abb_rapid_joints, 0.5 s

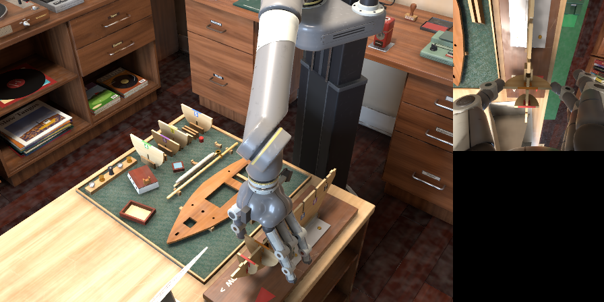R joints -48 71 4 51 -21 66 -79, 520 575 957, 0 4 -100, -38 92 4, 92, tips 0 -60 176, 30 95 176, 0 55 178, -30 97 176. Torso joints 927. Base. Camera 888 1158 1806, -34 -69 -64, -89 46 -2
MoveAbsJ [-48.3,70.8,4.5,51.2,-21.1,66.3,-79.2], vmax, fine, tool0;
g_MoveTo 91.9;
Set_thumb [0.0,-60.1,175.7];
Set_index [30.3,94.8,176.0];
Set_middle [0.0,55.1,177.9];
Set_ring [-30.3,97.1,175.8];
Set_torso [926.6];
Set_base [0.0,0.0,0.0];

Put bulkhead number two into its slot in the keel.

MoveAbsJ [-48.3,70.6,4.5,51.4,-21.2,66.3,-79.2], vmax, fine, tool0;
g_MoveTo 99.2;
Set_thumb [0.0,-64.6,176.4];
Set_middle [0.0,59.2,177.9];
Set_ring [-30.3,96.8,175.9];
